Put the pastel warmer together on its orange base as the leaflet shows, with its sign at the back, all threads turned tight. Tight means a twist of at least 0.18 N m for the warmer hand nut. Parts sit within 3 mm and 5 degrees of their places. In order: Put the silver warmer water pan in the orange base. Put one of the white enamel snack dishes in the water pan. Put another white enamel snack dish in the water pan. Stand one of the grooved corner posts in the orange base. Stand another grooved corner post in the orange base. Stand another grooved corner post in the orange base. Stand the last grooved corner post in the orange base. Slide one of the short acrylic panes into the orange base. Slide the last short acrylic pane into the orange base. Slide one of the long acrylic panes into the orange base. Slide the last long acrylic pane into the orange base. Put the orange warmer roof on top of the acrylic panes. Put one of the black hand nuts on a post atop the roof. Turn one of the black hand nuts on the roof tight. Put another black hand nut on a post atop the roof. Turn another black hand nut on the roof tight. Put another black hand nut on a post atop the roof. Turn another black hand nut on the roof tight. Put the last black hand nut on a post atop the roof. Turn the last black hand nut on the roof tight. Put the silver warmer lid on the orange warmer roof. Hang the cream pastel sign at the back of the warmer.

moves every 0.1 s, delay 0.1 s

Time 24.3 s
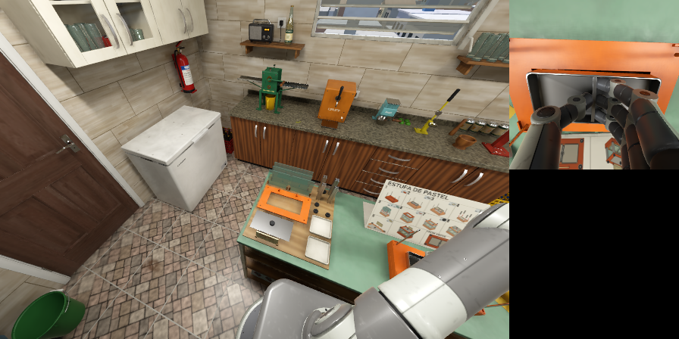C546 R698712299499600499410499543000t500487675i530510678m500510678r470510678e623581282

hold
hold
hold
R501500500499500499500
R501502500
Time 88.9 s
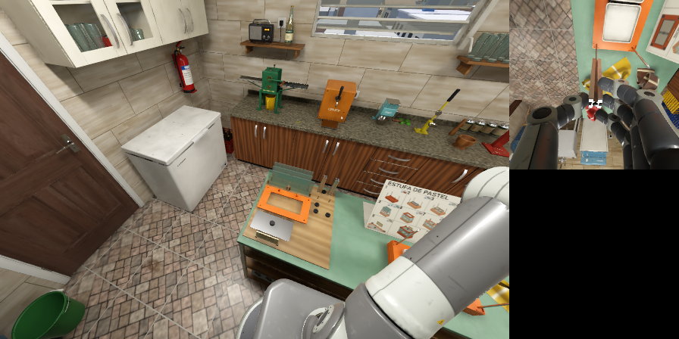C546 R722646267530595486539501592018t500480676i530515677m500521679r470514677e605559285

R500536500e507512507
R499538500e508513506
R499538500
R500538500
R500538500
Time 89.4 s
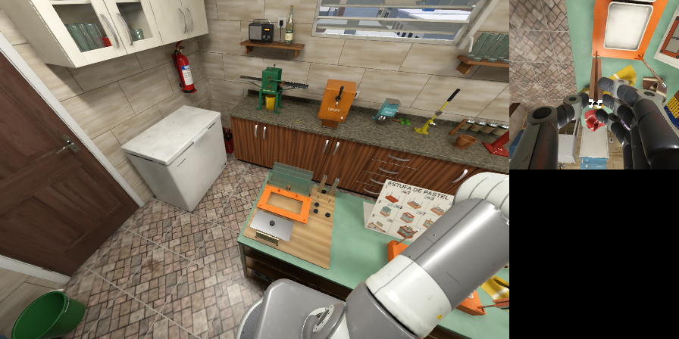C546 R722668267529595486539501592018t500480676i530515677m500521679r470514677e610566288

R500534500
R499529500
R499521500
R499514500
R499507500
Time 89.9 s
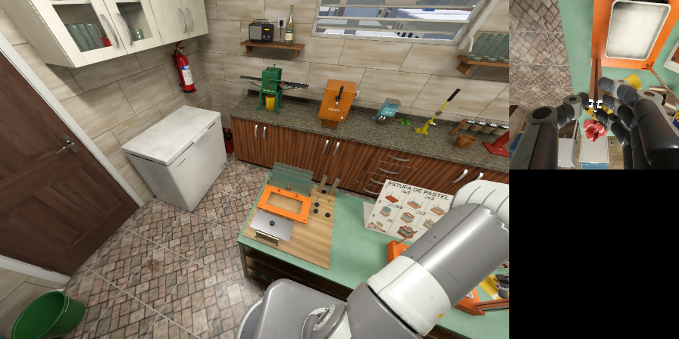C546 R721682267530595486539501592018t500480676i530515677m500521679r470514677e613572289

hold
Rt500505498m500491497
R500500500
Rt500504499m500493498
Rt500501500m500498500
Rt500499500i500501500m500501500r500501500
Rt500498500i500503500m500502500r500503500
Rt500496500i500504500m500503500r500504500
Rt500495500i500505500m500504500r500505500
Rt500490499i500511500m500508499r500512500
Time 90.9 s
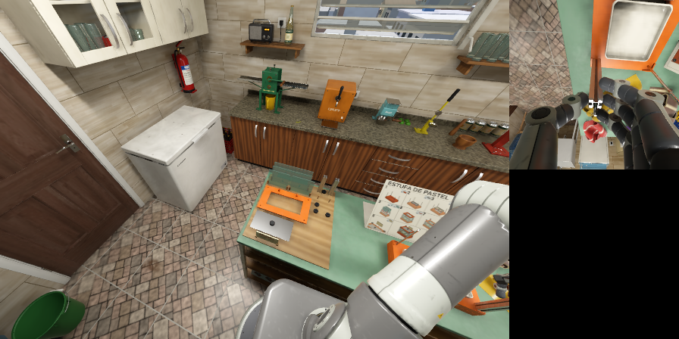C546 R721682267530595486539501592023t500478676i530517677m500524679r470517677e614572289

R500500500i500510501m500505499r500511501
Rt500494500m500502499
hold
hold
Ri500501500
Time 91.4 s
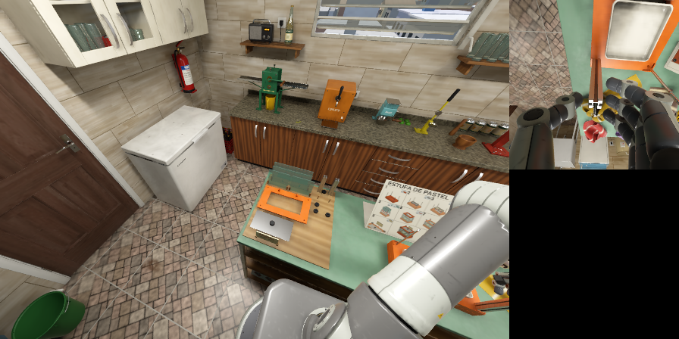C546 R721683267530595486539501592037t500469676i530528678m500529678r470528678e614572289

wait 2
R500487500
R499473501e492489501
R496466506500498500500e487485502
R491468513500496500500
R483479524500493500500
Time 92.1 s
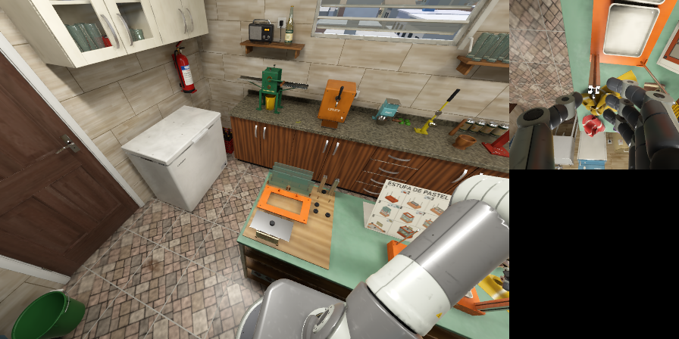C546 R720670270530594488536501593037t500469676i530528678m500529678r470528678e608566289

R476489533500489499500
R472495540499487499500
R470496544499487499500
R469498545500487500500
R470498544500486500500e474486507
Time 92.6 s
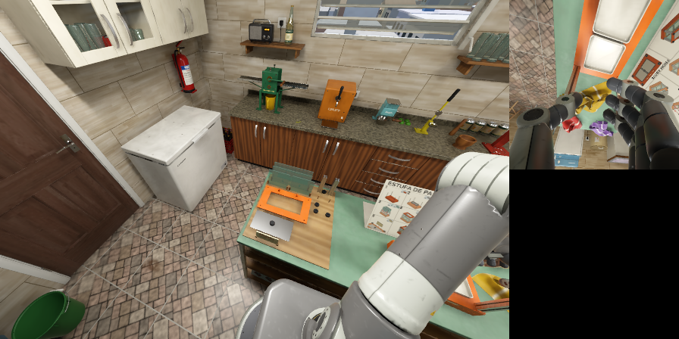C546 R705666292534594495513501599037t500469676i530528678m500529678r470528678e594555292

R470498544500486499500
R470497544500486499500
R469498544500486499500
R470498544500486499500
R470499544500486500500
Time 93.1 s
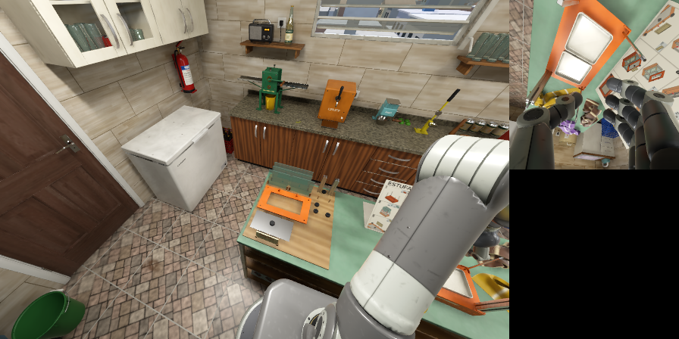C546 R688665316537593504486501599037t500469676i530528678m500529678r470528678e581548294

R470500544500486500500
R470502544501487499500
R470505543501487499500e487498505
R470507543501486500500e489500506
R470508544501486500500
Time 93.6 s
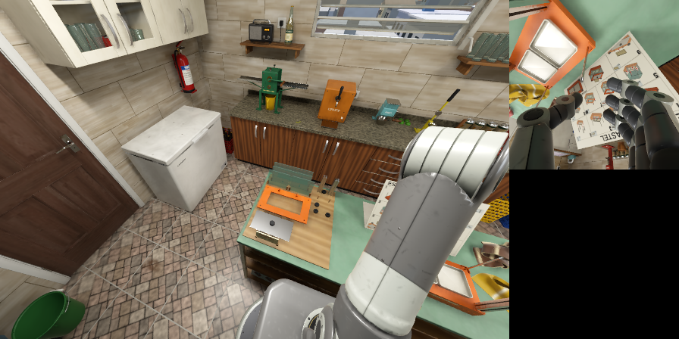C546 R671667340536592514461501592037t500469676i530528678m500529678r470528678e573547296

R471508543501486499500
R471508544501486499500
R470508543501486499500
R470508544501486499500
R471508543501486499500
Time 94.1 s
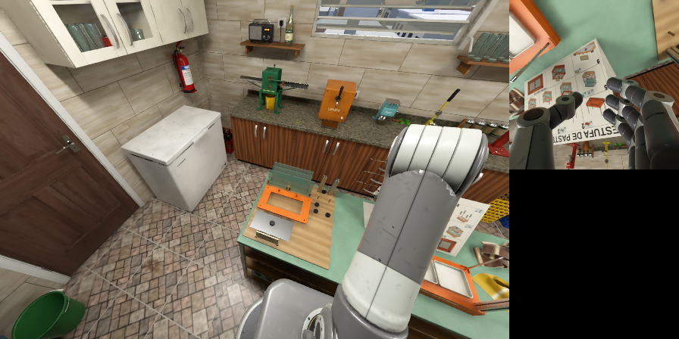C546 R654671365532592524438501579037t500469676i530528678m500529678r470528678e569548300

R471508543501486500500
R470508543501486500500
R471508544502486500500
R470508544502486500500e498511513
R471508543501487499500e497513514
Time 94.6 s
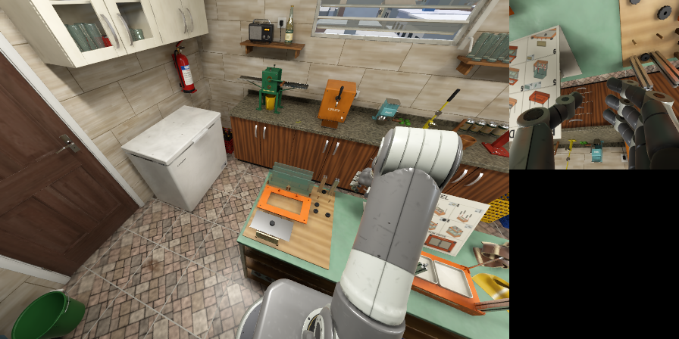C546 R638676389525591533420500560037t500469676i530528678m500529678r470528678e568554307

R470508544501486499500e500513513
R472508542502487500500e502514513
R475510537502488500500
R479514531502490500500
R487517520501493500500
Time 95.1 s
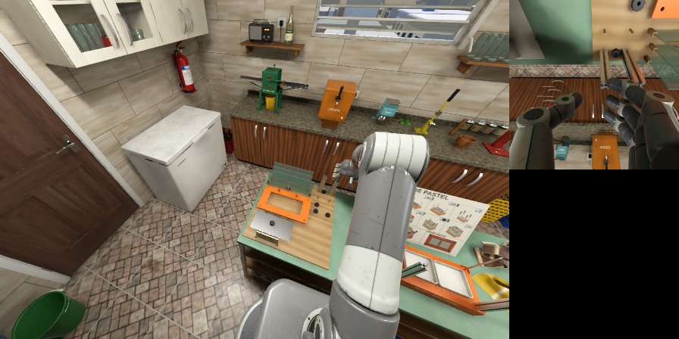C546 R623682411517590540408500540037t500469676i530528678m500529678r470528678e569562314

R494517509
R499510502501499500500
R500503500
hold
hold
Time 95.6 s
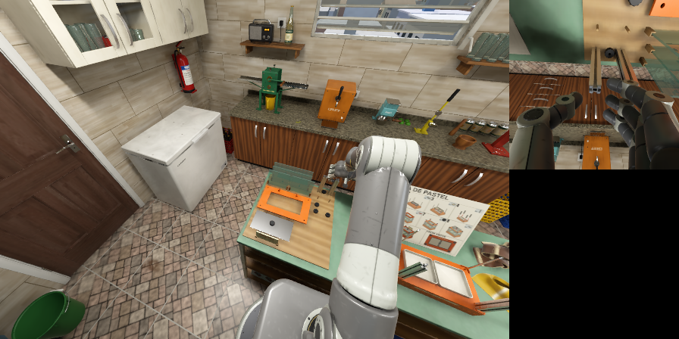C546 R621687413516590541407500537037t500469676i530528678m500529678r470528678e570565317

R502510500
R503520500
R502522500
R500516501
R499508500
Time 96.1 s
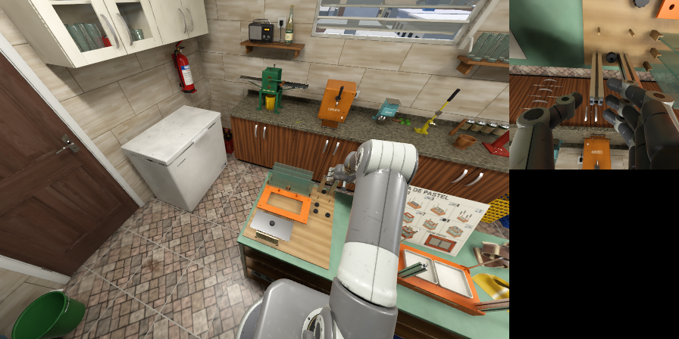C546 R622695413516590541407500537037t500469676i530528678m500529678r470528678e573570319

hold
hold
Rt500505500i500496500m500496500r500495500
Rt500513500i500488500m500488500r500488500
Rm500488500
Rt500504499i500499500m500498500r500498500
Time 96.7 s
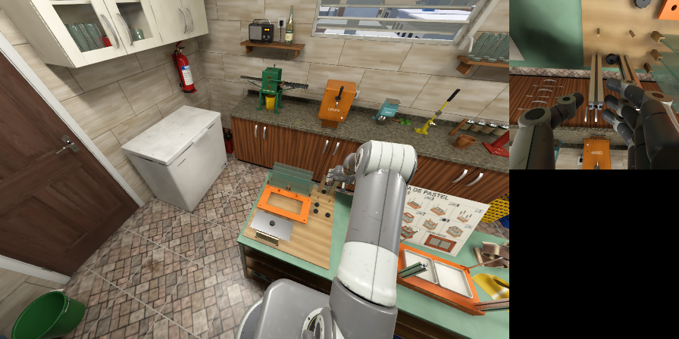C546 R622695413516590541407500537025t500475676i530522678m500523678r470521678e573570319

Rt500512495i500495498m500494498r500494498
Rt500517492i500493497m500490496r500492496
Rt500519492i500490497m500488496r500490496
Rt500518492i500492497m500485495r500492497
Rt500516493i500494498m500482494r500495498
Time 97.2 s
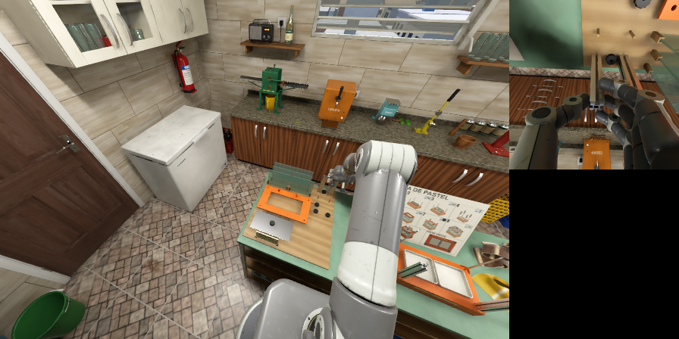C546 R622695413516590541407500537017t500484674i530512675m500524679r470511675e573570319

Rt500514494i500497499m500480493r500497499
Rt500512495i500499500r500499500
R501497499t500510496i500501501m500481494r500501501
R501486499i500502501m500482494
R501473499t500509497m500483495
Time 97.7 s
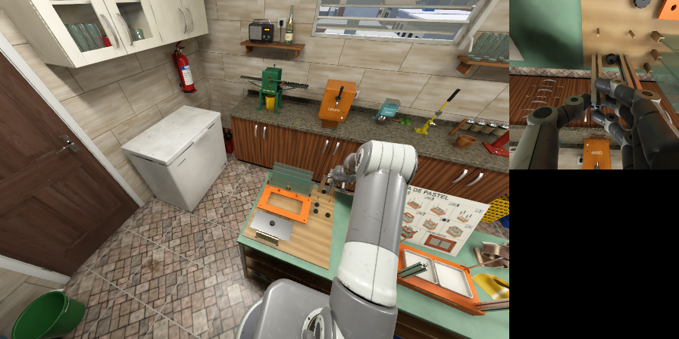C546 R622694413516590541407500537017t500484674i530509674m500524679r470508674e573569318

R503463496500501500500t500508497r500501501
R508458492500503500500i500501501e488479487
R516459484500507500500t500508497i500501501m500484495r500501501
R522461477499509500500t500507498i500502501m500487496r500501501
R526461473499510500500t500506498m500488496r500502500
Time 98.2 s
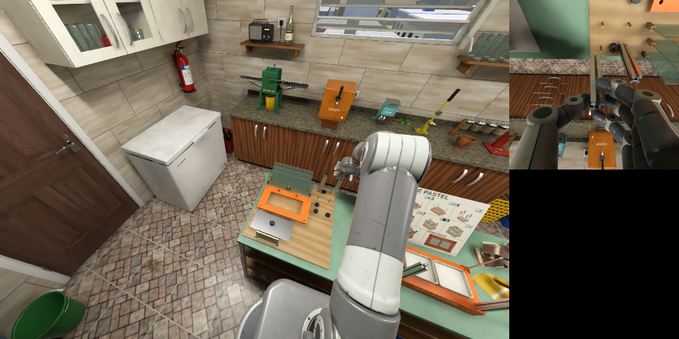C546 R627674408519590540410500543017t500483675i530511676m500524679r470509675e568557310

R527461472500511501500t500505499r500502501
R527461473500511501500t500504499i500502501
R527461473499511500500m500486496
R527461473499511500500m500487496
R527461473500511500500m500489497
